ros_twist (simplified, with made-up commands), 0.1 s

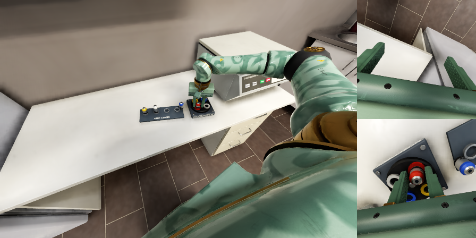R 485 -376 815, 0 -1 -100, 64 77 -1, 31. L 402 404 1004, 0 0 -100, 0 100 0, 110. Base. Head -34 52. Camera 174 -42 1261, 51 -34 -79, -56 -83 0

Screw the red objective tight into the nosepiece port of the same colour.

right_twist: {linear: {x: 0.005, y: -0.001, z: -0.004}, angular: {x: 0.00, y: 0.00, z: -0.77}}
right_gripper: {position: 0.021}
left_twist: {linear: {x: 0.000, y: 0.000, z: 0.000}, angular: {x: 0.00, y: 0.00, z: 0.00}}
left_gripper: {position: 0.110}
cmd_vel: {linear: {x: 0.000, y: 0.000}, angular: {z: 0.00}}
head: {pan: 0.00, tilt: 0.00}
